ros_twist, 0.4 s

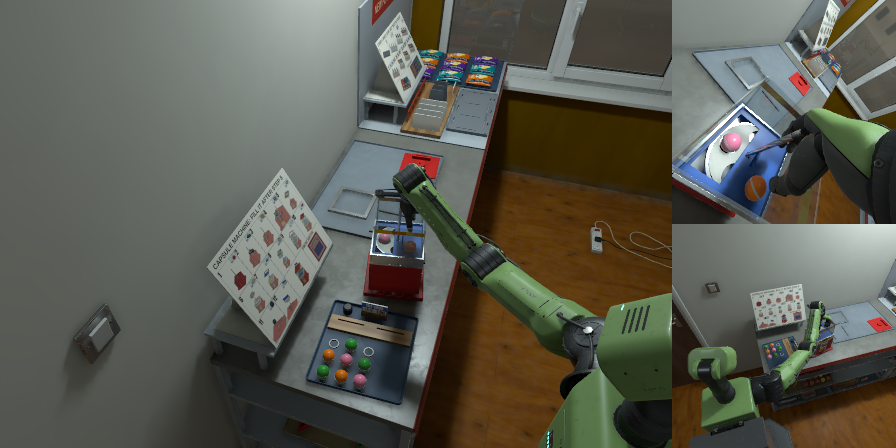R 503 -632 256, -18 12 -98, 19 -97 -15, 45, tips 15 17 124, 24 77 125, 7 77 125, -10 40 66. Base. Camera 335 426 1210, 26 -69 -67, -94 -34 -2

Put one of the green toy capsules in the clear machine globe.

twist: {linear: {x: 0.080, y: 0.027, z: 0.120}, angular: {x: -0.12, y: -0.23, z: 0.32}}
gripper: {position: 0.045}
thumb: {thumb_x: 0.000, thumb_y: 0.000, thumb_z: 0.000}
index: {index_x: 0.000, index_y: 0.000, index_z: 0.000}
middle: {middle_x: 0.000, middle_y: 0.000, middle_z: 0.000}
ring: {ring_x: 0.000, ring_y: 0.000, ring_z: 0.000}
cmd_vel: {linear: {x: 0.000, y: 0.000}, angular: {z: 0.000}}
